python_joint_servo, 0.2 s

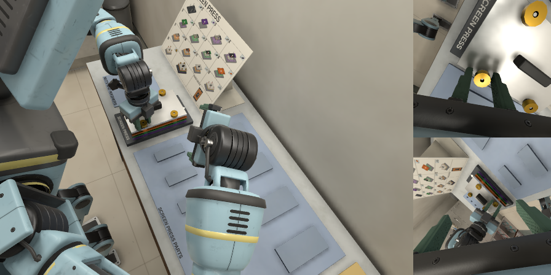R joints 133 71 -80 116 -57 69 90, 459 -225 1100, 20 66 -73, -60 -50 -62, 110. L joints 122 13 -90 108 93 -89 -161, 404 -9 920, 0 0 -100, 97 24 0, 32. Torso joints 379. Base. Camera 219 -501 1631, 39 39 -83, 81 -58 10
right.servo_j([2.318, 1.234, -1.400, 2.020, -0.995, 1.204, 1.565])
right.gripper.move(0.110)
left.servo_j([2.133, 0.235, -1.572, 1.890, 1.623, -1.561, -2.811])
left.gripper.move(0.032)
torso.move(0.379)
base.move(0.000, 0.000, 0.000)

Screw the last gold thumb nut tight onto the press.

right.servo_j([2.317, 1.234, -1.400, 2.021, -0.995, 1.203, 1.565])
left.servo_j([2.143, 0.234, -1.583, 1.890, 1.628, -1.551, -2.392])
